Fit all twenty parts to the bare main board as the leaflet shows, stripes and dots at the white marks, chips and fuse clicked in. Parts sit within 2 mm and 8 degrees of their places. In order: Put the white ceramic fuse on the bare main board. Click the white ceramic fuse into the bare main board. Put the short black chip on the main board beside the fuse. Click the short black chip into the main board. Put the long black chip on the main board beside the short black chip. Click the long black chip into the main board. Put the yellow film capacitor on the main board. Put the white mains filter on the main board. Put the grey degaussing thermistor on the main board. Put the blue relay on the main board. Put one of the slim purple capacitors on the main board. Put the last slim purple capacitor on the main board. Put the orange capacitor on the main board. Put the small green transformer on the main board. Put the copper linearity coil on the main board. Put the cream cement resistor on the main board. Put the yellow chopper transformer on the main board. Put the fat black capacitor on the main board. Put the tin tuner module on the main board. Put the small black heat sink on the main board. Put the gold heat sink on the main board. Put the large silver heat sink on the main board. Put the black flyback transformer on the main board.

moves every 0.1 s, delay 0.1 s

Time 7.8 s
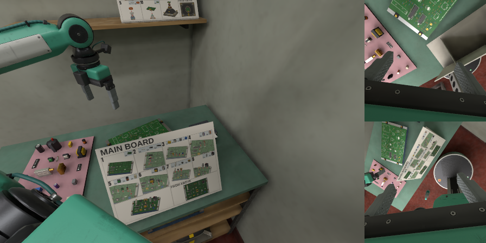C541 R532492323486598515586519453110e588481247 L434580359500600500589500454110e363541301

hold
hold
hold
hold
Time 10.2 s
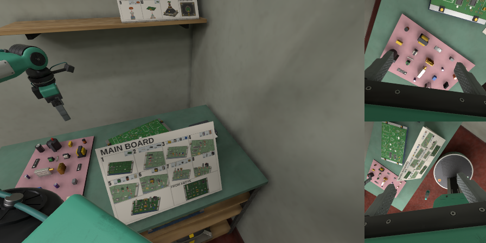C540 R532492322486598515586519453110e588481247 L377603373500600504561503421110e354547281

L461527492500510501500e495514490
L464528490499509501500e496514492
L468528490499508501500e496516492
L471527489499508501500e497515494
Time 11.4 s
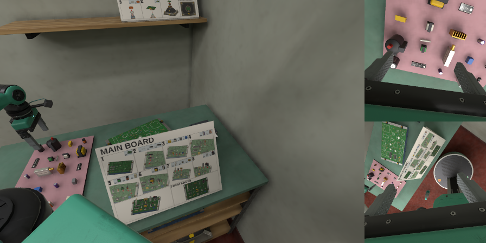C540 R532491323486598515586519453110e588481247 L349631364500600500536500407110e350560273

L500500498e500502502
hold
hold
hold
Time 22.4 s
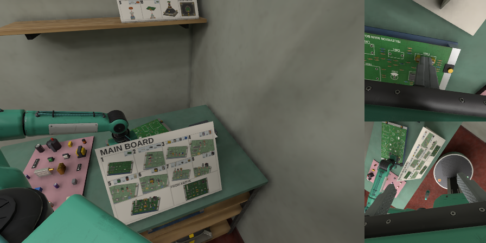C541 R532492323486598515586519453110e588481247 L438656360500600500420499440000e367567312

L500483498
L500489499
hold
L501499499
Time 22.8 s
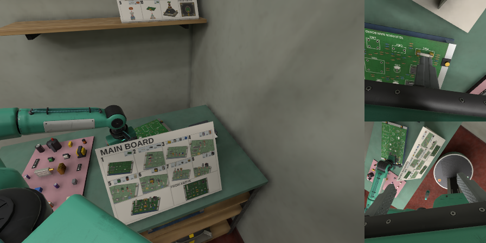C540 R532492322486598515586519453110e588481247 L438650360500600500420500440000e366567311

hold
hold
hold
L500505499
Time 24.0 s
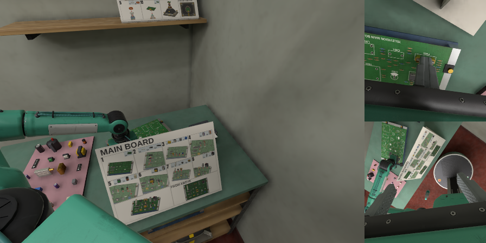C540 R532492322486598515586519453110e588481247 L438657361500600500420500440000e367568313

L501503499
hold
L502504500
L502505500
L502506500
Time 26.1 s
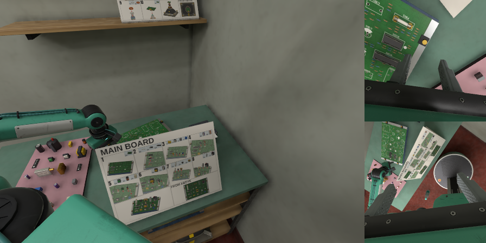C540 R532492322486598515586519453110e588481247 L415648357500600500455500411050e356563293

L443500491500456500500e487497463
L448502491500457500500e491497469
L455505492500463500500e494497477
L461508494500471501500e496498483
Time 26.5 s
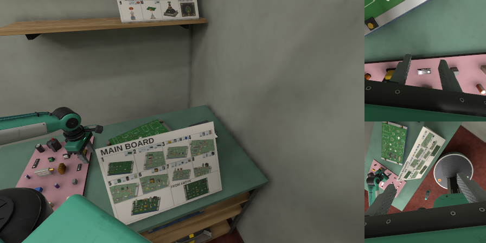C540 R532492322486598515586519453110e588481248 L393649354500600500514500401050e351561279

L467513495500484501500
L472519495
L482519496
L492515497
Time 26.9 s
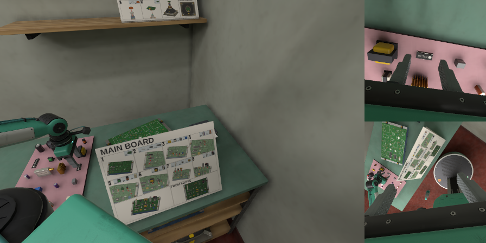C540 R532491323486598515586519453110e588481247 L381656352500600500528500404050e351560276

L499508499
L501502499
hold
hold
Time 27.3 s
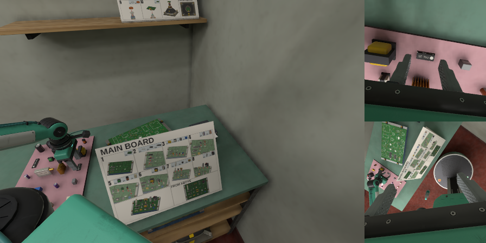C540 R532491323486598515586519453110e588481247 L381659352500600500528500404050e351560277

L500505498500499500500
L500511498
L500513498
L500511499
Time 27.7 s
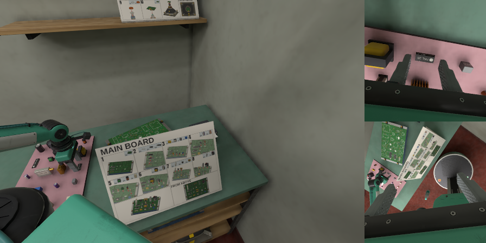C540 R532491323486598515586519453110e588481247 L381662352500600500529500404050e351560279

L500507499
L501503499
hold
hold
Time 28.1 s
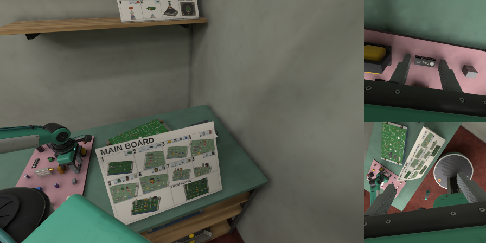C540 R532491322486598515586519453110e588481247 L381665352500600500529500404050e352560280

L500499499501500500475
hold
hold
hold
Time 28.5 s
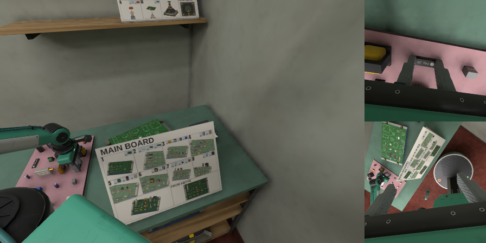C540 R532491323486598515586519453110e588481247 L381665352500600500529500404035e352560280

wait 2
L500493499
L501487499
L505481500e498502493
L511479502
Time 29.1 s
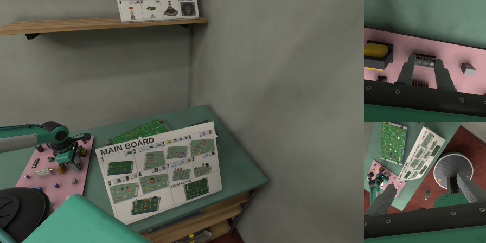C540 R532491322486598515586519453110e588481247 L382661352500600501529501404035e351560277

L522480507500504500500
L533483511499511500500
L538488513499524500500
L540493513500536500500
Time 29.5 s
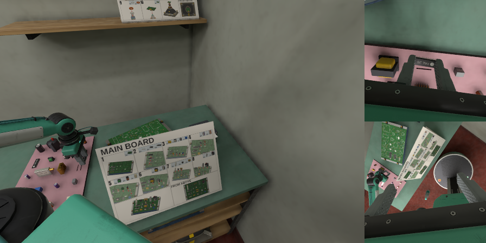C540 R532492323486598515586519453110e588481247 L393654357500600500512500401035e353561283

L544496514500541500500
L550497516500542500500
L552499516500542500500
L549500516500541500500
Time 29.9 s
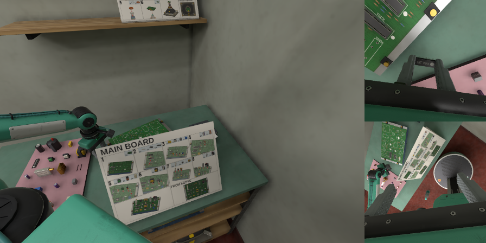C540 R532491322486598515586519453110e588481247 L413653364499600500453499412035e358564298

L540500513500537499500
L533500510501530499500
L528501508501517500500
L525502507e514503523
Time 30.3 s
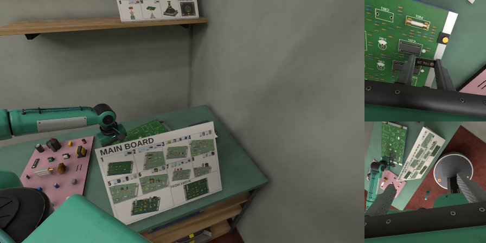C540 R532491322486598515586519453110e588481247 L427654369500600500421500439035e365567309

L517504505500501500500e512501518
L509505503
hold
L501500498
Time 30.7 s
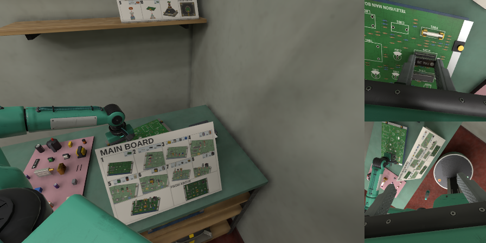C540 R532492322486598515586519453110e588481247 L432657370500600500420500440035e368567314

hold
hold
L501500500500501500500
hold
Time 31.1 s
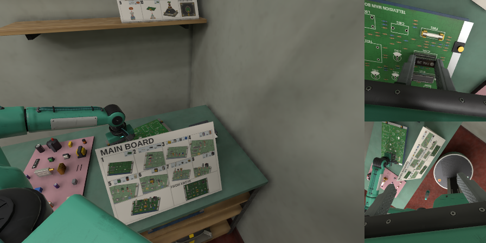C540 R532492322486598515586519453110e588481247 L432657371500600500420500440035e368568314

L501501499
L501502499
L500503499
L500503499
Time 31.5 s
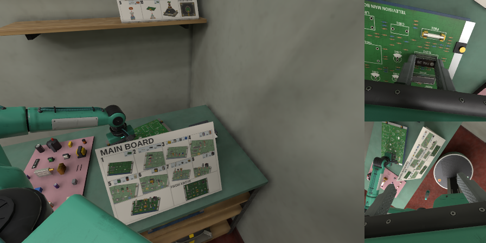C540 R532492322486598515586519453110e588481247 L432658371500600500419500441035e368568315

L500503498
L501503498
L500502499
hold
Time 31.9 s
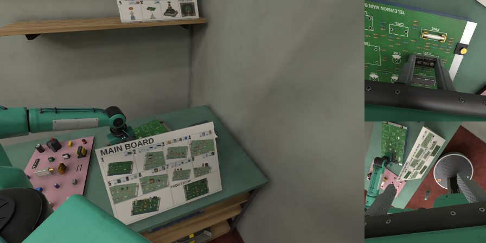C540 R532492322486598515586519453110e588481247 L432659371500600500420500441035e368568315

hold
hold
L500502499500500500510
hold
hold
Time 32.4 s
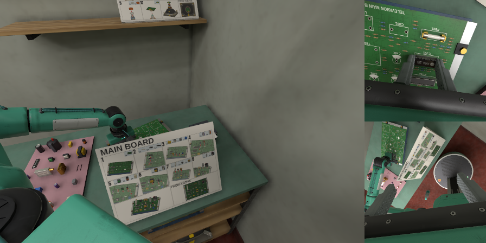C540 R532492323486598515586519453110e588481247 L432660371500600500420500441045e368568315

hold
L501497498
L500492498
L500488499
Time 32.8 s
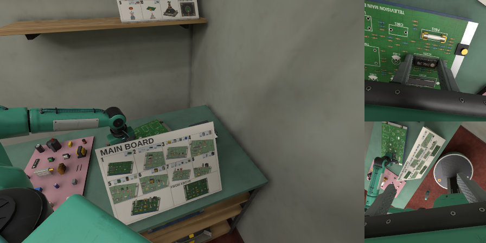C540 R532492322486598515586519453110e588481247 L432659371500600500419500441045e368568315

L500490499
hold
hold
L501499499500500500469
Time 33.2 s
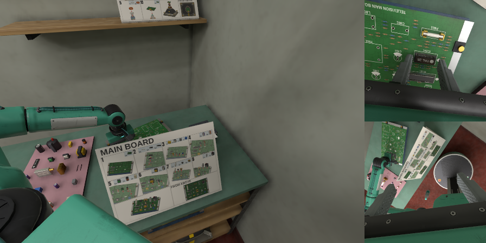C540 R532492322486598515586519453110e588481247 L432657371500600500419500441045e368568314

hold
hold
hold
hold
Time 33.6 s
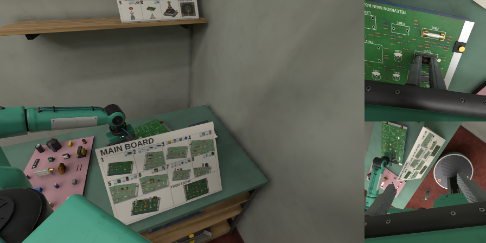C540 R532492322486598515586519453110e588481247 L433657371500600500419500441014e368568314

L500502499
L500505499
L500507498
L500509498
